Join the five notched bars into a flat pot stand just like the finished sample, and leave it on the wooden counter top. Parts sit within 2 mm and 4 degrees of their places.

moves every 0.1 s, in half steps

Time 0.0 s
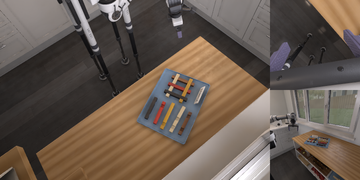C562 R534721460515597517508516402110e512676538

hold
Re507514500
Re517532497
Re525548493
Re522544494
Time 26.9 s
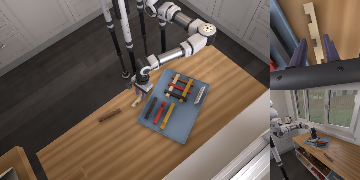C562 R475763379483596480425500566032e566709433

R491502489528500475500
R491500491524500480500
R495500494519500484500
R498502496513500489500
R498502496507500493500
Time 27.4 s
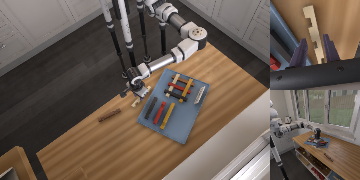C562 R474763377498600499425500566032e553705424

R498500499504500495500
hold
R500500500
hold
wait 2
R498512496
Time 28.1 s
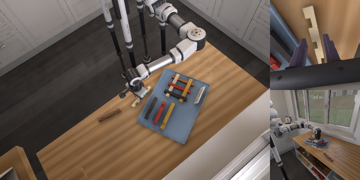C562 R473764377500600500425500566032e551704423

R495522494500502500500
R495524494
R497516498
R500508500
hold
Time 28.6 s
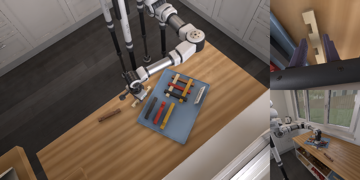C562 R473768376500600500425500567032e550706422

hold
R500500500500500500481
hold
hold
hold
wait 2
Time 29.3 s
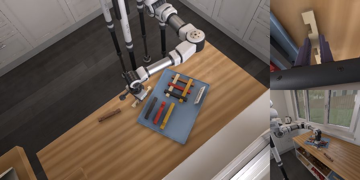C562 R473768376500600500425500567018e550706422

R499500502498500499493
R497500500490500490504
R497498500482500480500
R497498500477500474500
R499498502475500472500
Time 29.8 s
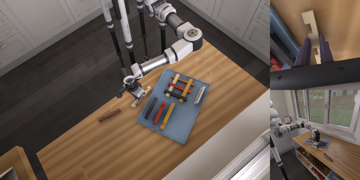C562 R472768376514598488427519565017e547702421

R498498503474500471500
R498498503475500472500
R496498502475500472500
R496498502475500472500
R496500502475500472500
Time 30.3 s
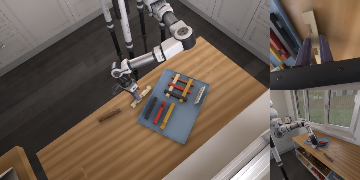C562 R472767376534589469434546559017e536694417

R498498503475500472500
R498500503477500471500
R496498502475500472500
R496500502475500472500
R498500503477500474500
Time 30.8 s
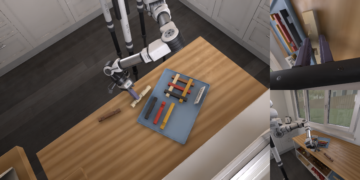C562 R471767377554569452448572546017e522691414

R498500503486500482500
R497498500493500493510
R499498502498500499504
R498500503
R498500503
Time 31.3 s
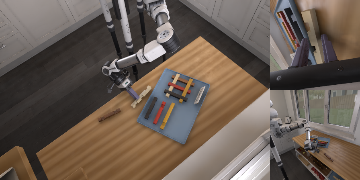C562 R471767377559561447454579540027e517691413

R495500504
R494500505
R494498505e492488501
R493496507e488478503
R493494507e485476504
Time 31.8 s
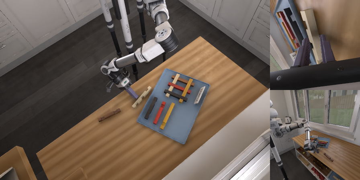C562 R469766379559561447454579541021e515689413

R490494507e488484503
R490488507502500501500
R487478508500502510500
R489468509500506520517
R493466510502508528500
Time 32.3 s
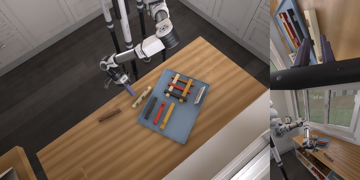C562 R466761381552566446448574542021e516685415

R497468510503510534500
R501482508502510538500
R505496506502510538500e598520521
R511506505502510538500e605548522
R515510506502510538500e605550529
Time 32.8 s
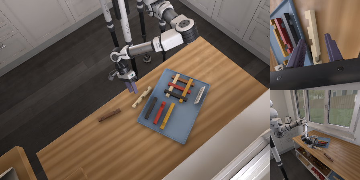C562 R468759383523580444431554549038e538686420

R517510507502510538500e600540540
R517508507503510537500e597536547
R517506507503510537500
R517506507500510537500
R516506509500510537500
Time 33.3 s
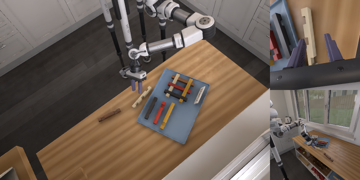C562 R472760385492583445422529556038e562696432

R516506509502510538500
R516506509502510538500
R517506510502510538500
R517504510501510536500
R516502509501510533500
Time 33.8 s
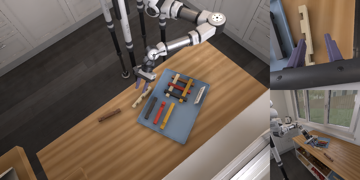C562 R475761387464577448422505562038e581711451

R513502507500508527500
R509502504501506523500
R508500503501504516500
R505500504500504510500
R502500501501502506500
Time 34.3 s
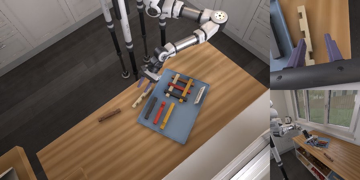C562 R478761388447569451426491567038e587719462

hold
hold
hold
R499504494506500492494
R498506489513500485500
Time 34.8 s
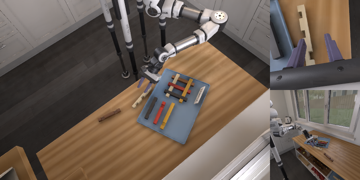C562 R478762388449572453425491566038e587718461

R494506484521500478500
R494504481523500475500
R492504480524500473500
R492504480525500471500
R492504480525502471500
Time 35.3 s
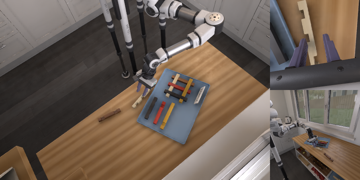C562 R476763383467590470424494565032e576704445

R495502479524502473500
R495502479524500473500
R495502479524500473500
R494502484524500473500
R496502485522500476500
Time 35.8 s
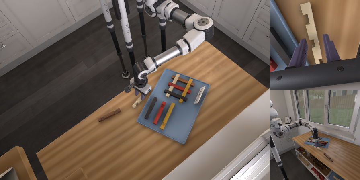C562 R475764378489599490424498564032e560696430

R498500486517500480500
R498500489514500483500
R497500493511500488500
R496500495506500492500
R500500497
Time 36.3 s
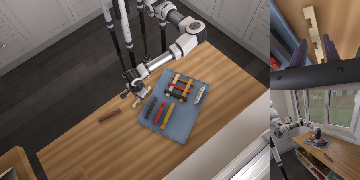C562 R474764376500600500424500564032e550694424

hold
hold
hold
R497512498502502501500
R494522495
R494524495
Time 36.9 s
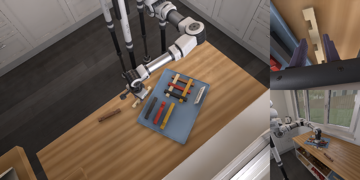C562 R474766375500600500424500565032e549695423

R497518498
hold
hold
hold
R501500498500500500480
hold
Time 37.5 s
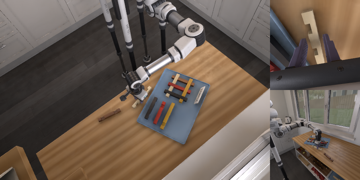C562 R473768375500600500424500565032e549696423

hold
hold
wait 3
R500500500500500500492
hold
hold
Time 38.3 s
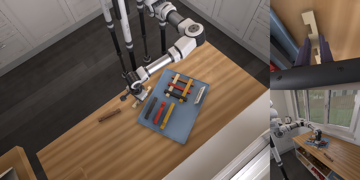C562 R473768375500600500424500565017e549697423

R499498502489500487500
R499498502479500478500
R496496502474502471500
R497496500475500470500
R498498503475500470500
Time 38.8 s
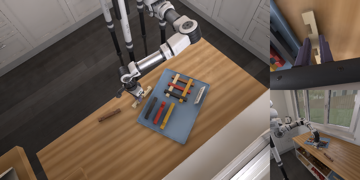C562 R473768375520596483427526563017e542689421

R498498503475500470500
R498498503475500470500e454488484
R496498502475500472500e457506481
R496500502475500472500
R496498502475500470500
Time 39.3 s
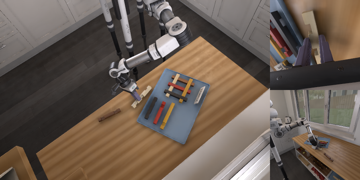C562 R472767376540585465436553555017e531686417

R496498502475500470500
R496500502475500470500
R499500502474500471500
R498498503475500472500
R498498503486500482500
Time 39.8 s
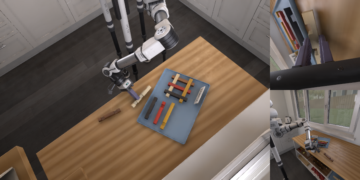C562 R472767377561560448454580539017e515686414

hold
hold
hold
R500500500500500500510
R500500500500500500504
R499498502
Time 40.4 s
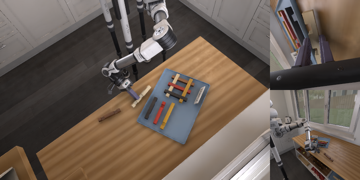C562 R472767377561559448455581538018e513686414

R496500502
R495500504
R495500504
R495498504
R495500504
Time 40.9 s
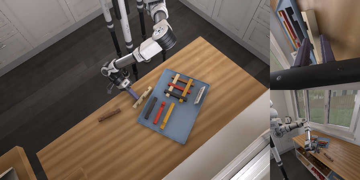C562 R471767377561559448455581538021e512686414

R495498504
R494496505
R493494507
R491492509
R489484509499502504500
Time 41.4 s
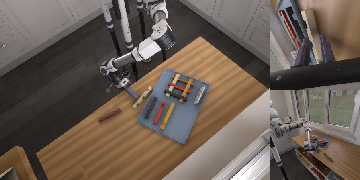C562 R469766379561559448455581539021e511685414

R487472508499504514500
R490464507501508526517
R494466508503510534500
R500476510503510537500e585488522
R504490508502510538500e598518518
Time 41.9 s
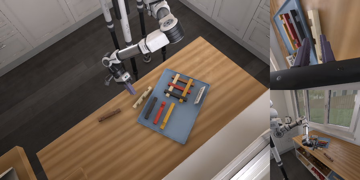C562 R467758381544571445441569543022e524680418

R508502506502510538500e602536519
R513508507502510538500e602532526
R517508507502510538500e598528536
R516508509502510538500
R517508507502512538500
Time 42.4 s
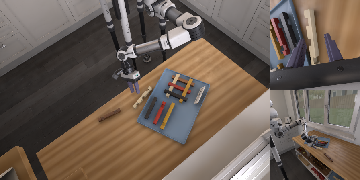C562 R469759383516581444427548549038e549687425

R516508509502512538500
R516508509502510538500
R516506509502510538500
R517506507502510538500
R516506509502510538500
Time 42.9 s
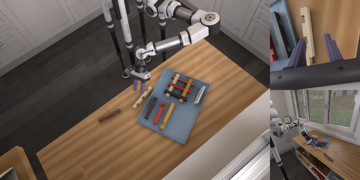C562 R474761385480581445420519557038e572699441

R516504509501510536500
R516502509501510536500
R514502508501510533500
R511502508500508527500
R509502504500506520500
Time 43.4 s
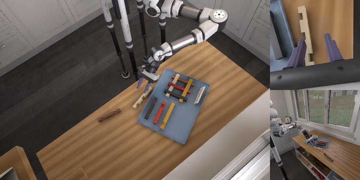C562 R477761387455573449423497563038e585713458

R505500504501504513500
R504500501
R502500501500500503500
hold
hold
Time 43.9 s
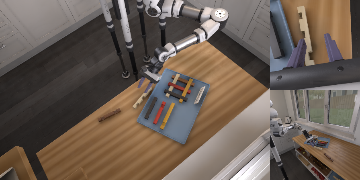C562 R478762388448569450424490565038e587715462

R497504493507500493496
R497506488513500485500
R493506483521502478500
R492506480523502475500
R492504480526500474500
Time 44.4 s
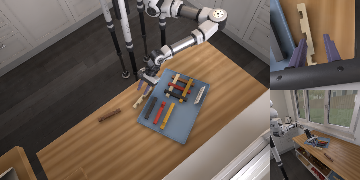C562 R477763384457581460424492564034e581706452

R494504478525500471500
R494504478525500471500
R494504478525502471500
R495504479526500474500
R494502481526500474500
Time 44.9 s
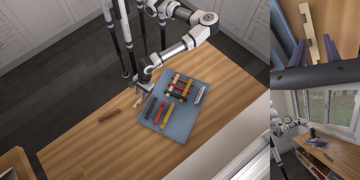C562 R475764379478596480423496563034e566695436

R496502482523500475500
R494502484522502476500
R496502485517500480500
R497500488514500483500
R499500492511500488500
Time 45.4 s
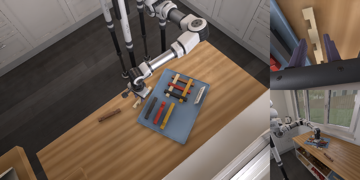C562 R474764375497600497423499563034e552692425

R499502494507500493497
R501510498502500497497
R500518500500500500497
R500520500
R498516499500500500500
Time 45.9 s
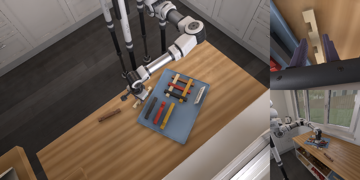C562 R474767375500600500423500563031e549693423

R500508500
hold
hold
R500500500500500500481
hold
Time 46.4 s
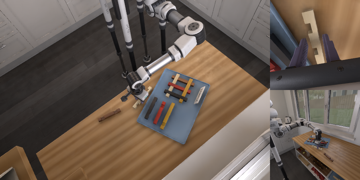C562 R474768375500600500423500563031e549694423

hold
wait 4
R500502500500500500492
hold
hold
R497500500491500489500
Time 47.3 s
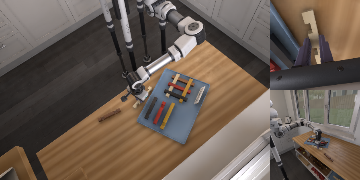C562 R474768375500600500423500563017e549694423

R497498500480500476500
R496498502475500470500
R496498505475500470500
R496500505477500471500e455476487
R495500504477502471500e457494484
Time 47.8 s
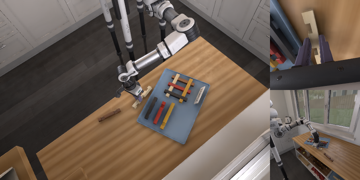C562 R473768375525595480427533560017e539685421

R495500504477500471500
R495500504475500470500
R495502504475500470500
R495502504477500471500
R496502502477500471500
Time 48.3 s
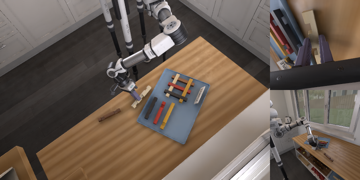C562 R472768376548578461440562550017e525683417

R496502502477500471500
R495504504477500471500
R495504504479500475500
R496504502487500483500
R499502502495500494500
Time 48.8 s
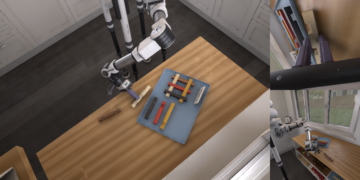C562 R471768377563559449455581537017e510684414

hold
hold
R500504500509500509500
R501504498514500518500
R501504498513500517500
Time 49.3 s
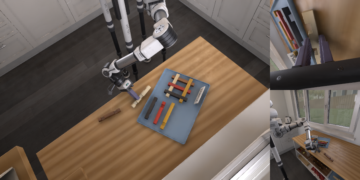C562 R472768377559565452450576541017e513684415

hold
R500504500
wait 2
R499504502502500501510
R498504503502500501504
hold
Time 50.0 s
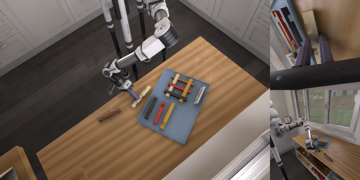C562 R472768377558566452449575542018e515683415

R495504504
R494506505
R493504507
R494500505
R493500507
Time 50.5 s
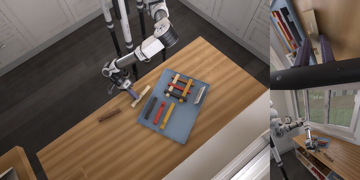C562 R471768377558566452449575542021e514683415

R493498507
R493496507
R491492506
R490488507500500503500
R487476508499504512500
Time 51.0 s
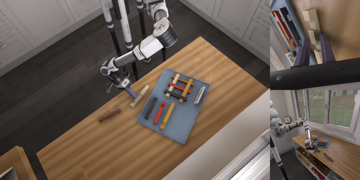C562 R468766379557567453448574543021e513683415

R487464508499506522517
R491462509499508532500e576496515
R497470510500508537500e600516515
R506486509499510539500e613544515
R511498508498510540500e610548522
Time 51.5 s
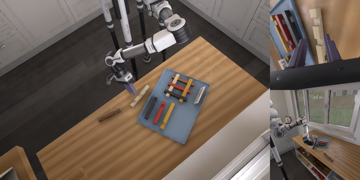C562 R467759382535579449434559546038e532683419

R516508509498510540500e610544532
R520510507498510540500
R520508510499510539500
R520508510501510540500
R519506511500510542500
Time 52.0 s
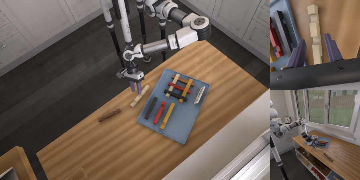C562 R471760384501585447422534552038e558693429

R520506510498510540500
R521506512498512540500
R519506511499512539500
R520504510499510539500
R517502510499510536500
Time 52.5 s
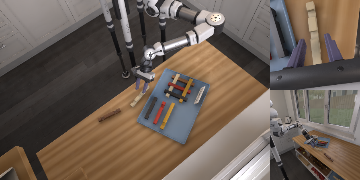C562 R476762387468579448420507559038e580709449

R516500509498508533500
R513500507499506526500
R509502504500504517500
R506502505500502510500
R503500502501502506500
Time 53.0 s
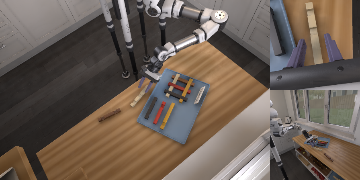C562 R479762388450570449423491563038e587718463

hold
hold
hold
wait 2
R500502500
hold
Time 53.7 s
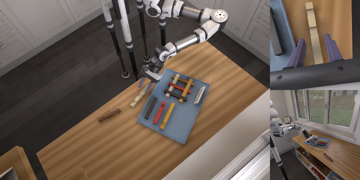C562 R479762388449570449423490563038e587718463

hold
hold
R493520490493500493500
R484538481486500485500
R484538484489500487500
R493522493
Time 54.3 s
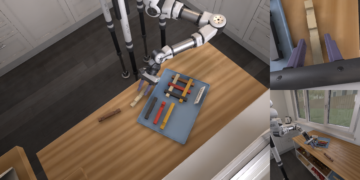C562 R477767386454570445423499564038e585722459

R501508498
hold
R500502500
R500500500500500500474
R500500500
